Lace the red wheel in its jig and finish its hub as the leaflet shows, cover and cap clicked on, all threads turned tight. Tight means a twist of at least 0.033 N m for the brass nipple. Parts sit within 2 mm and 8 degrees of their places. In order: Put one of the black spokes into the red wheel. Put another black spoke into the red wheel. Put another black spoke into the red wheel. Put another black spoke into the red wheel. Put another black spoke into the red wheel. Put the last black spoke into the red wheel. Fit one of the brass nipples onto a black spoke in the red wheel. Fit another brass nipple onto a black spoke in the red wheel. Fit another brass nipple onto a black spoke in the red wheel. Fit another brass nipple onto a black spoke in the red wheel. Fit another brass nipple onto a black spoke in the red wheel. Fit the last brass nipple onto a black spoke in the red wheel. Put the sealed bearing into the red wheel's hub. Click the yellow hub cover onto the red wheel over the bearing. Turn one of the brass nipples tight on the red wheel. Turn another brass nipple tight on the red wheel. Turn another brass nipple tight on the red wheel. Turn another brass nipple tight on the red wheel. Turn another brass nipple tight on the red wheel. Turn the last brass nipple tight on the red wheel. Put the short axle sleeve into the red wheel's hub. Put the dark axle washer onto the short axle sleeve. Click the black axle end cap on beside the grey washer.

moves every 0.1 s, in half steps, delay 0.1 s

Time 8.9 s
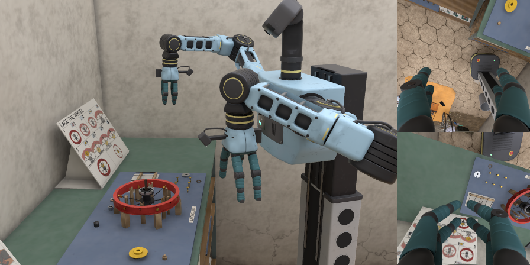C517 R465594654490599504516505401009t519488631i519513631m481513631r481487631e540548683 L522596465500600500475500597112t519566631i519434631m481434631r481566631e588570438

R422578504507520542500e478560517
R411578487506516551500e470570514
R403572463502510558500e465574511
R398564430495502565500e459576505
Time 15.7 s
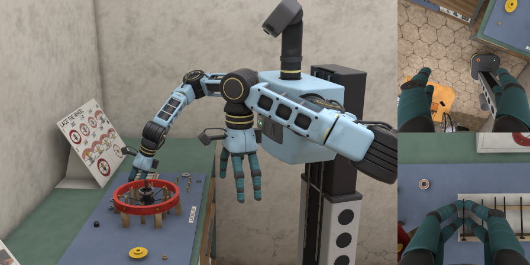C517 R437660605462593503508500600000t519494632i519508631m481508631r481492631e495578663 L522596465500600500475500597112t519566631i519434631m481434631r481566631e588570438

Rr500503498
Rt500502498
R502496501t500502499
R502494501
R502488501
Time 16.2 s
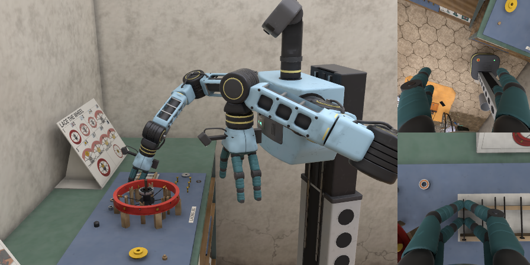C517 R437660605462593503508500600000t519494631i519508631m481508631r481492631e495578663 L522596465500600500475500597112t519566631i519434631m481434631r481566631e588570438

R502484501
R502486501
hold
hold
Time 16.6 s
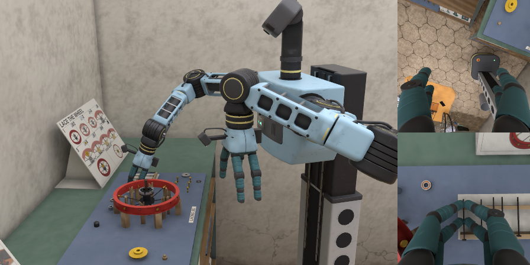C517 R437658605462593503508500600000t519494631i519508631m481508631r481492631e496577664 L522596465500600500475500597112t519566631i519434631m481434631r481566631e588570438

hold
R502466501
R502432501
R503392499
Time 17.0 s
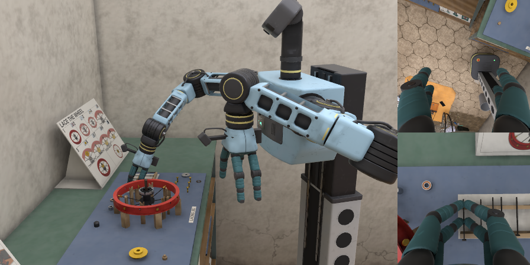C517 R437657605462593503508500600000t519494631i519508631m481508631r481492631e496577664 L522596465500600500475500597112t519566631i519434631m481434631r481566631e588570438

R504368500503498499500
R508354491504488498500e511450509
R514356481510474495500
R526396458519444488500
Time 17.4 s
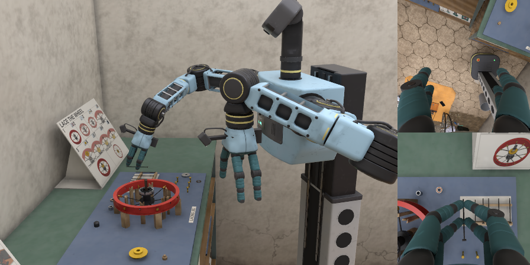C517 R438633605462593502504499600000t519494631i519508631m481508631r481492631e499568667 L522596465500600500475500597112t519566631i519434631m481434631r481566631e588570438

R539442437528416485500
R547480424530396481500
R548494419530388481500
R550498420527384479500
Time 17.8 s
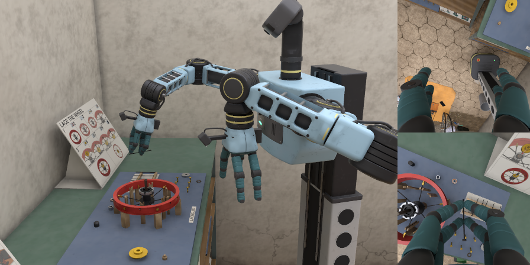C517 R443623596469595501464487592000t519494631i519508631m481508631r481492631e496565663 L522596465500600500475500597112t519566631i519434631m481434631r481566631e588570438

R551498418523384479500e467486444
R552500419517382480500e469488443
R550500420513382480500
R549500422508382479500
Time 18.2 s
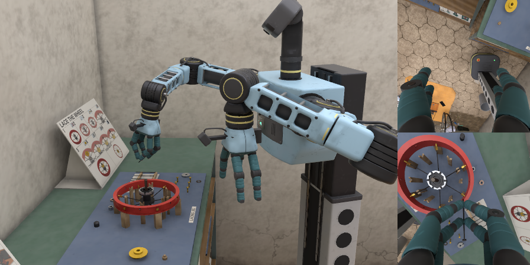C517 R453623580483598497408485537000t519494631i519508631m481508631r481492631e489562651 L522596465500600500475500597112t519566631i519434631m481434631r481566631e588570438

R549500422504382479500
R549498422498382480500
R549500422493382481500
R547506424488384481500
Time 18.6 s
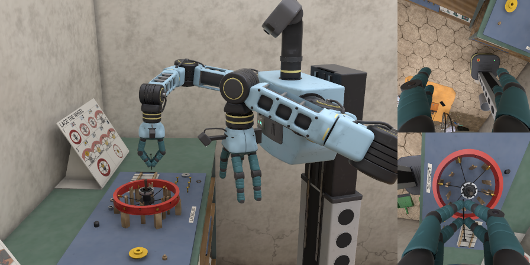C517 R461623566499600493405496468000t519494631i519508631m481508631r481492631e484564641 L522596465500600500475500597112t519566631i519434631m481434631r481566631e588570438

R544518429486390482500
R534550446488418485500e486536451
R520580468491450492500e491542466
R510586487495476497500e496534483
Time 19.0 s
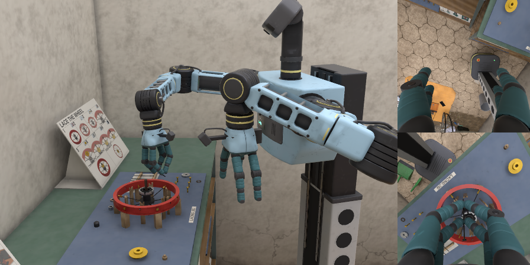C517 R468628554514599490439501421000t519494631i519508631m481508631r481492631e481570632 L522596464500600500475500597112t519566631i519434631m481434631r481566631e588570438

R506574499e497532493
R501554503
R501538503
R502524504
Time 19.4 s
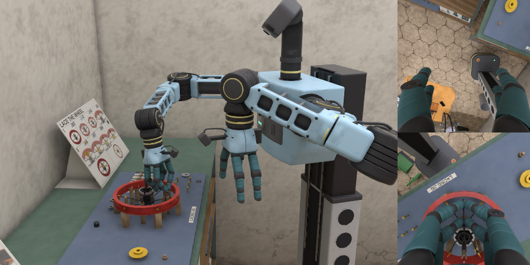C517 R468640553516598490445500417000t519494631i519508631m481508631r481492631e481575631 L522596464500600500475500597112t519566631i519434631m481434631r481566631e588570438

hold
hold
R501500503
hold
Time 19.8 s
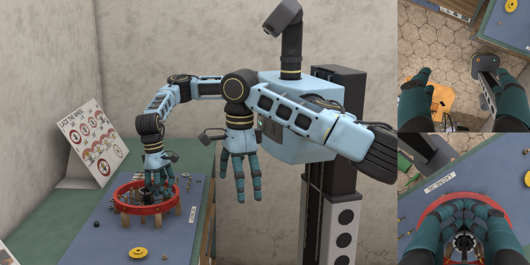C517 R468643553515598490444500417000t519494631i519508631m481508631r481492631e481575631 L522596464500600500475500597112t519566631i519434631m481434631r481566631e588570438

hold
hold
hold
R501498503
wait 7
R501502503498504499500
R502506501497506498500
R502510501
R502510501
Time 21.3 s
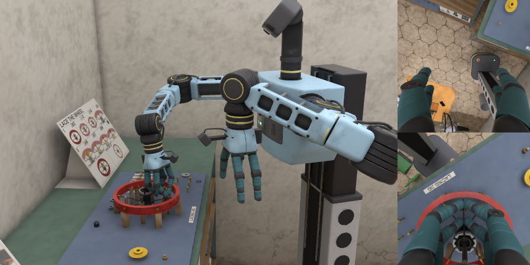C517 R468643553516598489443500418000t519494631i519508631m481508631r481492631e481576631 L522596464500600500475500597112t519566631i519434631m481434631r481566631e588570438

R502510501
R502508501
R502506501
R503506502
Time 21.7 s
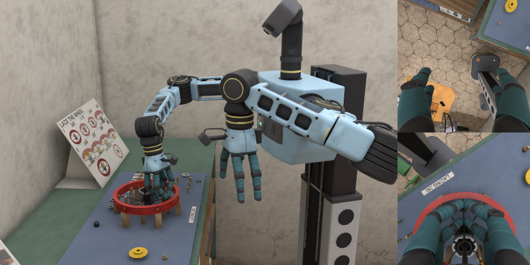C517 R468645552516598488442500418000t519494631i519508631m481508631r481492631e481577631 L522596464500600500475500597112t519566631i519434631m481434631r481566631e588570438

Rt500499500i500500499m500499499r500500499
Rt500495500i500504500m500503500r500497500
R501500503t500492500i500506500m500506500r500494501
hold
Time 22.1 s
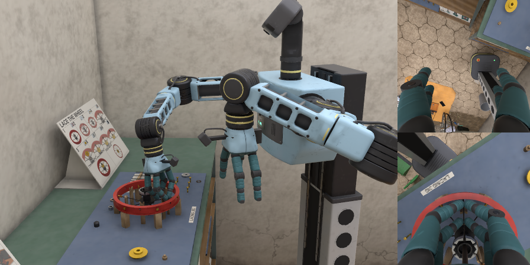C517 R469646552516598488442500418002t519491631i519509631m481509631r481491630e481577631 L522596464500600500475500597112t519566631i519434631m481434631r481566631e588570438

hold
Rr500498500
hold
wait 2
R501476503
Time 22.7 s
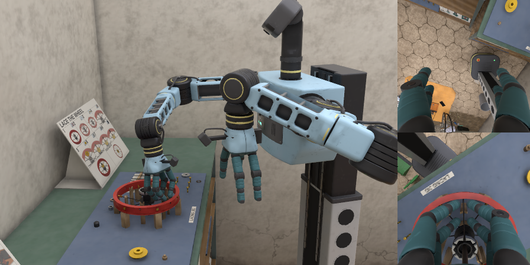C517 R468646552516598488442499418012t519486631i519514631m481514631r481486631e481577631 L522596464500600500475500597112t519566631i519434631m481434631r481566631e588570438

R501450503
R501416503500502500500
R499394509502508501500t500501500i500499500m500499500r500501500
R489396529504532505500t500502499i500497499m500496499r500504499
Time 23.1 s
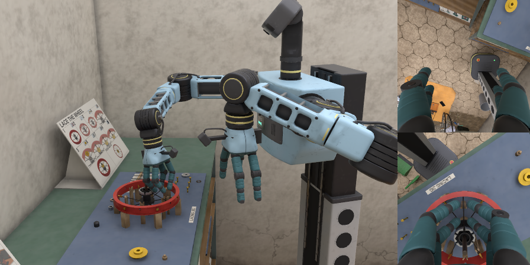C517 R468636553516598488442499419012t519486631i519514631m481514631r481486631e481574632 L522596464500600500475500597112t519566631i519434631m481434631r481566631e588570438

R480416551509560508500t500501500i500499500m500499500r500501500e513450543
R468448574511586512500t500502499i500497499m500497499r500503499e520456559
R463476586510602514500
R459492592508610514500t500500501i500501500m500501500r500499500
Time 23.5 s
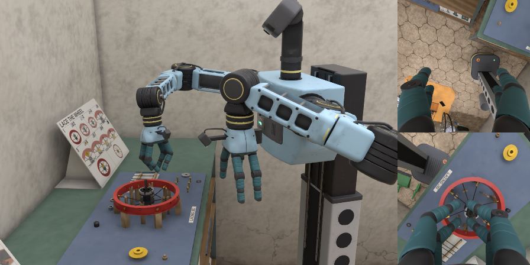C517 R464623561506599489416499445008t519488630i519512630m481512631r481488631e483566639 L522596464500600500475500597112t519566631i519434631m481434631r481566631e588570438

R458498594504612512500t500499501r500499501 L501498503
R458500594502612513500
R459500592498612515500i500501501
R459500592495612516500
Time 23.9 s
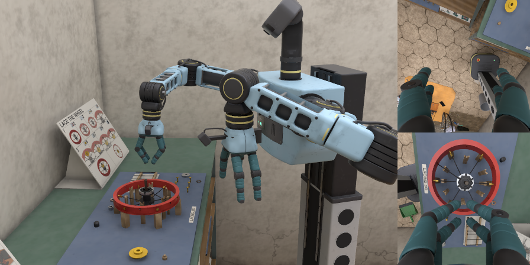C517 R456623577491599492401492509009t519487631i519513630m481513631r481488631e489564652 L522596465500600500475500597112t519566631i519434631m481434631r481566631e588570438

R458500594491612515500e537504558
R458500594485612517500e539504555
R458500594482612517500e542504554
R457500596479612518500
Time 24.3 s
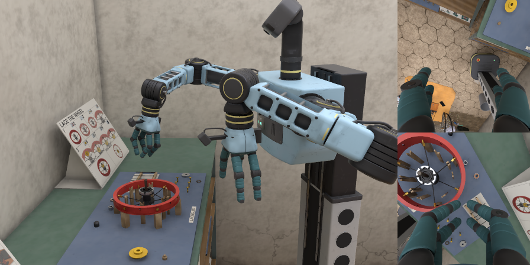C517 R448623593478597496429487569010t519487631i519513631m481513631r481488631e495565662 L522596465500600500475500597112t519566631i519434631m481434631r481566631e588570438

R458502594478608517500
R460518588475602517500
R465540579476590516500
R475570555483564513500
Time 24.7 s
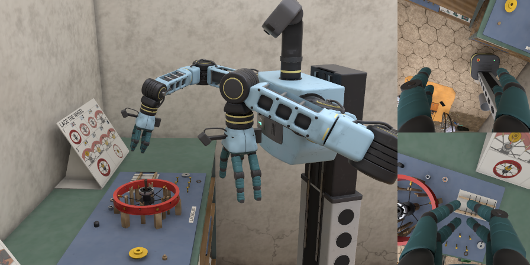C517 R441625609467594500485495599010t519487631i519513631m481513631r481488631e503567671 L522596465500600500475500597112t519566631i519434631m481434631r481566631e588570438

R487592532490536508500
R497606512
R501606503
R503592499
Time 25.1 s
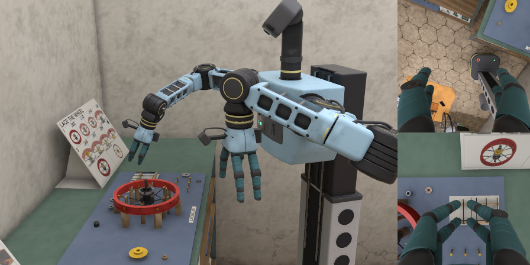C517 R438640615463593502508500600010t519487631i519513631m481513631r481488631e505572673 L522596465500600500475500597112t519566631i519434631m481434631r481566631e588570438

R503576499e483516485
R504558498e487510487
R503544499
R504526500
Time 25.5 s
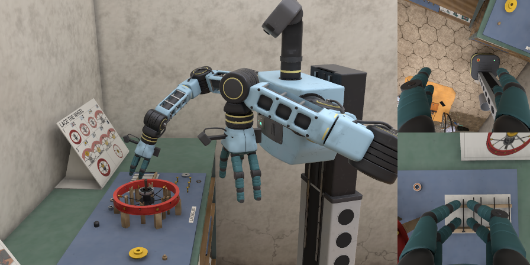C517 R438654615463593503508500600010t519487631i519513631m481513631r481488631e502576671 L522596465500600500475500597112t519566631i519434631m481434631r481566631e588570438

R503512499500500500500
hold
R502500501
hold
hold
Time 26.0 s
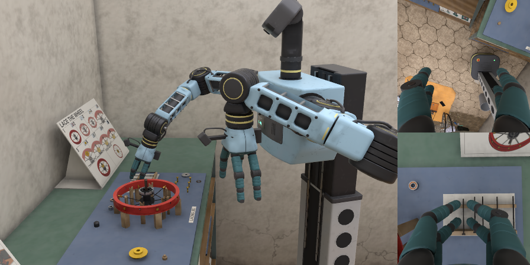C517 R438656615463593503508500600010t519487631i519513631m481513631r481488631e502576670 L522596465500600500475500597112t519566631i519434631m481434631r481566631e588570438

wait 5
R501506498
R499512497
R499518497
R500520500
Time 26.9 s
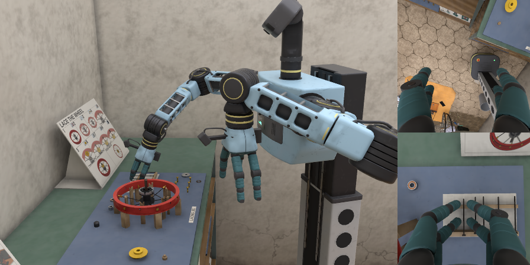C517 R438657614463593503508500600010t519487631i519513631m481513631r481488631e501576670 L522596465500600500475500597112t519566631i519434631m481434631r481566631e588570438

R502518501
R502512501
R502506501501500503500
hold
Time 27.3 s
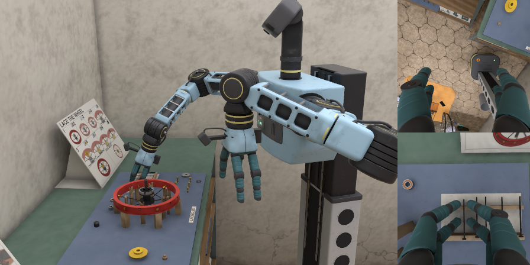C517 R438660614463593503508500600010t519487631i519513631m481513631r481488631e500578669 L522596465500600500475500597112t519566631i519434631m481434631r481566631e588570438

hold
Rt500505500i500494500m500496501r500506500
hold
Rt500505500i500494500m500495500r500506500
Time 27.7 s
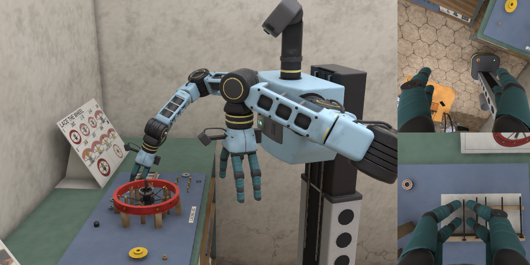C517 R438660614462592503508500600006t519489631i519511631m481512631r481490631e500578669 L522596465500600500475500597112t519566631i519434631m481434631r481566631e588570438

Rt500505500i500495500m500494500r500505500
Rt500502499i500497498m500496498r500503498
Ri500497498r500504498
hold
R502498501
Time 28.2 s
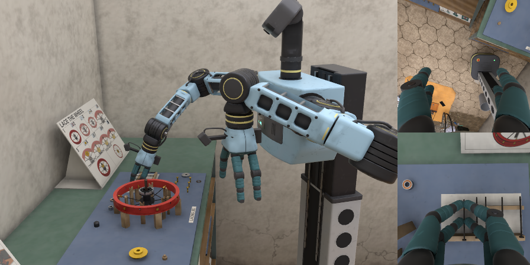C517 R438660614462593503508500600000t519493631i519507631m481509631r481493631e500578669 L522596465500600500475500597112t519566631i519434631m481434631r481566631e588570438

R502494501
R502488501
R503482499
hold
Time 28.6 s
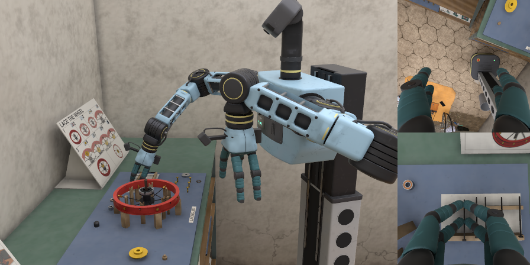C517 R438659614462593503508500600000t519493631i519506631m481509631r481493631e501577669 L522596465500600500475500597112t519566631i519434631m481434631r481566631e588570438

hold
R502496501
hold
hold
R502468501
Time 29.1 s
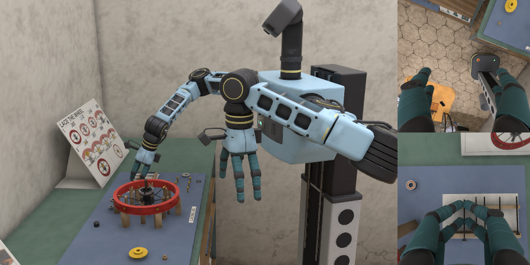C517 R438658614462593503508500600000t519493631i519506631m481509631r481493631e501577670 L522596465500600500475500597112t519566631i519434631m481434631r481566631e588570438

R502434501
R502394501
R503370499501498498500
R505354492502494497500e513462510
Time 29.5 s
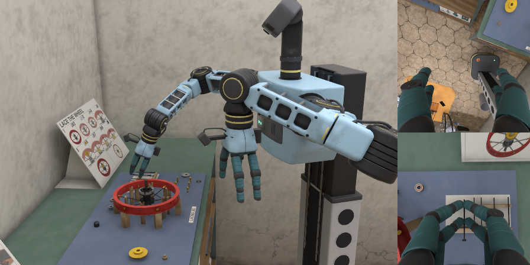C517 R438648614462592503508500600000t519493631i519506631m481509631r481493631e503575672 L522596465500600500475500597112t519566631i519434631m481434631r481566631e588570438

R508358476505484496500e499460497
R516396432511460493500e473458471
R525440391517432487500
R530476361521414485500
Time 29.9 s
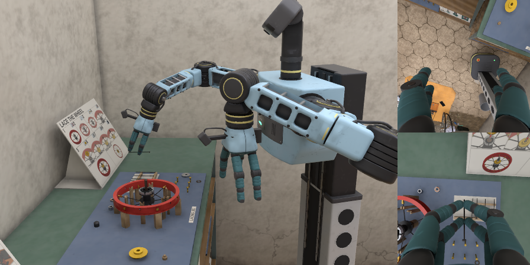C517 R440624608464593501493496600000t519493631i519506631m481509631r481493631e501567669 L522596465500600500475500597112t519566631i519434631m481434631r481566631e588570438

R535492350519404484500
R537498346515400483500
R537498346511398483500
R537498346505398484500
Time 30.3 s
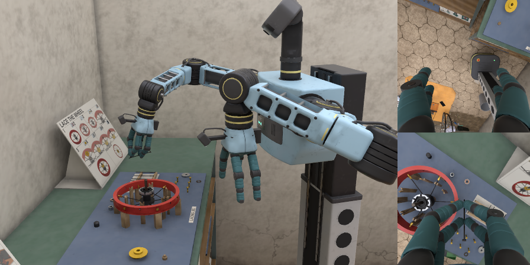C517 R444623585473596496447489584000t519493631i519506631m481509631r481493631e492564657 L522596465500600500475500597112t519566631i519434631m481434631r481566631e588570438

R537500346501398484500e456500388
R536508351495400485500
R533518360492406486500
R524550400492432490500
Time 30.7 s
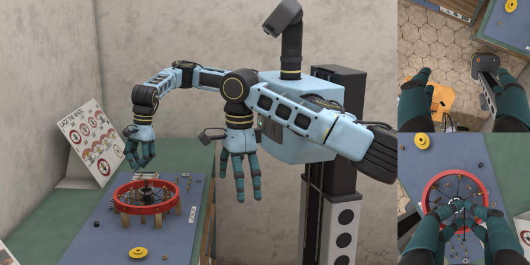C517 R451623556491599486405496532000t519493631i519506631m481509631r481493631e482565633 L522596464500600500475500597112t519566631i519434631m481434631r481566631e588570438

R514580443494460494500
R505586480
R502574497
R502556504
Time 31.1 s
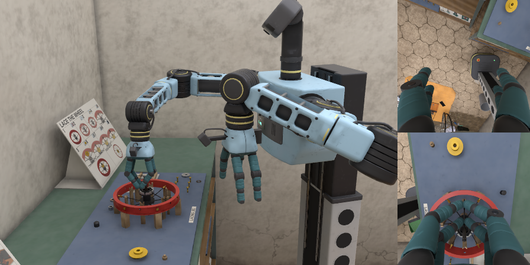C517 R453634545499598482400500508000t519493631i519506631m481509631r481493631e481571626 L522596464500600500475500597112t519566631i519434631m481434631r481566631e588570438

R502540504
R502524504
R501510503
hold
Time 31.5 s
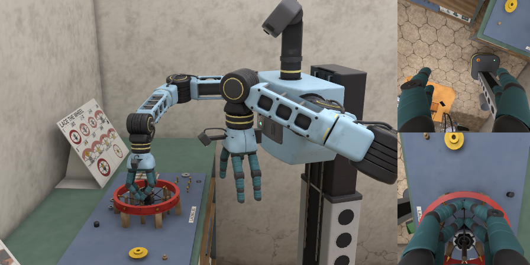C517 R453642545499598482400500508000t519493631i519506631m481509631r481493631e481574626 L522596464500600500475500597112t519566631i519434631m481434631r481566631e588570438

hold
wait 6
R502504501500498500500
R504508500498496499500
R504510500
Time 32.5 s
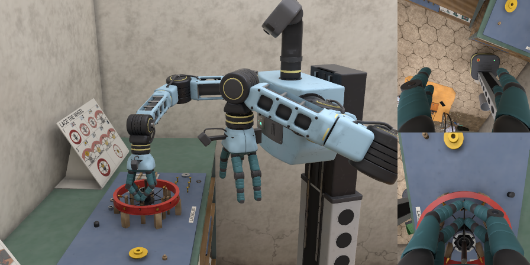C517 R453642545498598482400500508000t519493631i519506631m481509631r481493631e481575626 L522596464500600500475500597112t519566631i519434631m481434631r481566631e588570438

R502510501
R502510501
R502508501
R502506501
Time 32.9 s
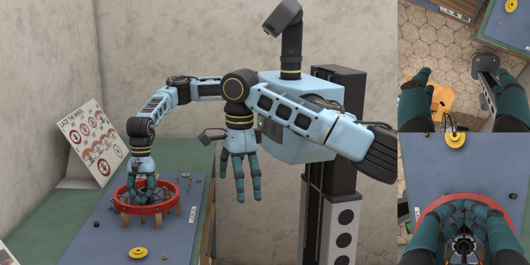C517 R453644545499598481400500506000t519493631i519506631m481509631r481493631e481576626 L522596464500600500475500597112t519566631i519434631m481434631r481566631e588570438

R501504503
Rt500499500i500501500m500499499r500501499
Rt500496500i500505500m500502500r500496499
Rt500494500i500507500m500505500r500493500
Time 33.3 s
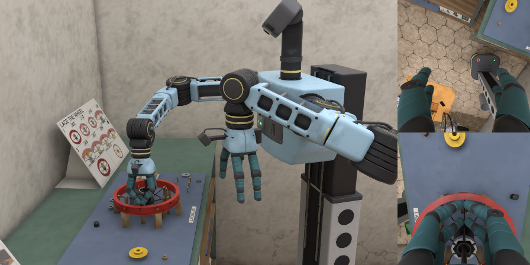C517 R453645545499598481400500506000t519492631i519507631m481509631r481493631e481576626 L522596464500600500475500597112t519566631i519434631m481434631r481566631e588570438

R503500502m500505500r500493500
hold
Rr500498500
hold
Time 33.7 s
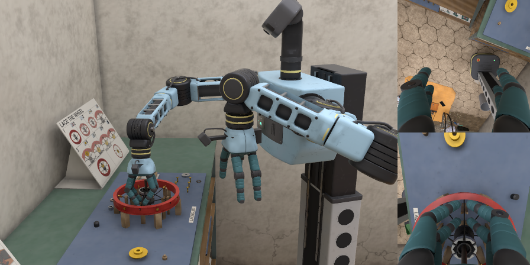C517 R453645545499598481400500506010t519487631i519513631m481514631r481486631e481576626 L522596464500600500475500597112t519566631i519434631m481434631r481566631e588570438

hold
R501476503
R501450503
R501412503
R500390512502506501500r500501500
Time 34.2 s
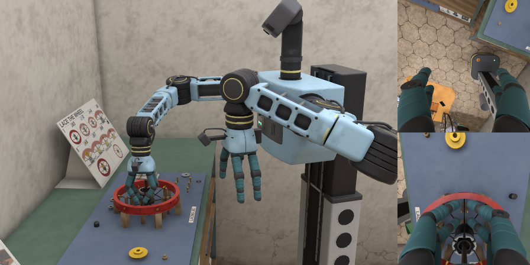C517 R453641545499598481400500506011t519486631i519513631m481514631r481486631e481573627 L522596464500600500475500597112t519566631i519434631m481434631r481566631e588570438

R493394545504526505500t500501499i500497499m500497499r500503499
R485418585505550510500t500499500i500501500m500500501r500501500e515444566
R477452620506572513500t500501500i500498499m500497499r500503499e525456593
R472478643505586515500
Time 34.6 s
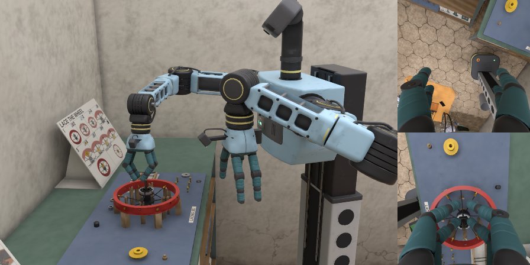C517 R452625551494598483402497519010t519487630i519512630m481513631r481487631e482567632 L522597464500600500475500597112t519566631i519434631m481434631r481566631e588570438

R471494654502592515500
R470498655498594515500t500501500
R471500656493594515500i500499500
R470500655490594513500i500500501
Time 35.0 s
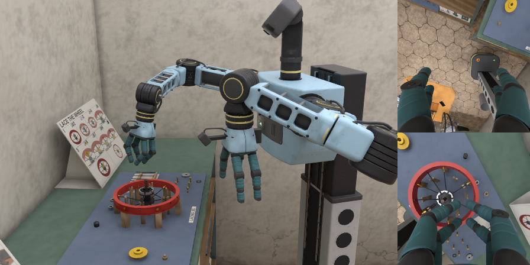C517 R447623575478597491425489565008t519488631i519512630m481512630r481489630e488563651 L522596465500600500475500597112t519566631i519434631m481434631r481566631e588570438

R471502656487592513500t500501500m500499500r500501500
R470504655484590511500
R471516649481584512500t500499501i500501501m500501501r500498501
R473532634481576512500
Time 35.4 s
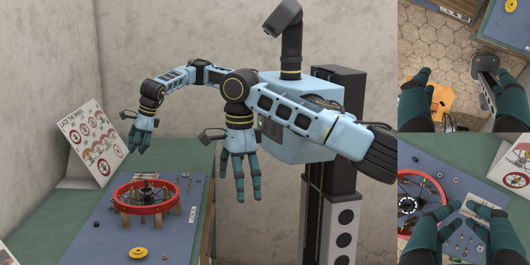C517 R441623602468595498470491595007t519489631i519512631m481511630r481490630e500567668 L522596465500600500475500597112t519566631i519434631m481434631r481566631e588570438

R483564595486554508500e544524539
R491592556492532505500e518520516
R497610524e497518498
R500612507
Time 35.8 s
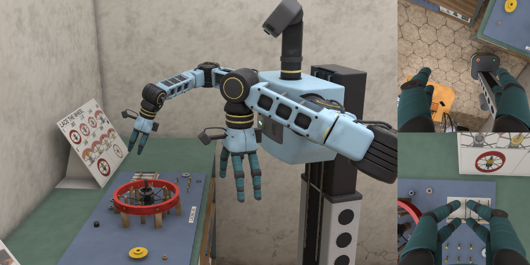C517 R437634620463593502506500600009t519487631i519513631m481512631r481488631e508572676 L522596465500600500475500597112t519566631i519434631m481434631r481566631e588570438

R503596502
R504580500
R503562502
R503548502
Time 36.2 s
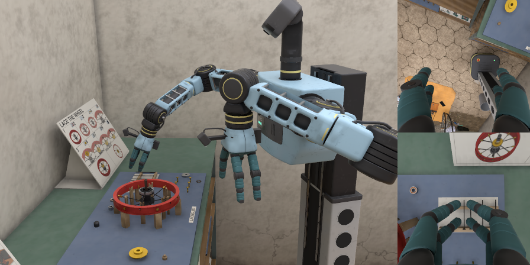C517 R437649621463593503507500600009t519487631i519513631m481512631r481488631e506574674 L522596465500600500475500597112t519566631i519434631m481434631r481566631e588570438

R503528502
hold
hold
R503500499
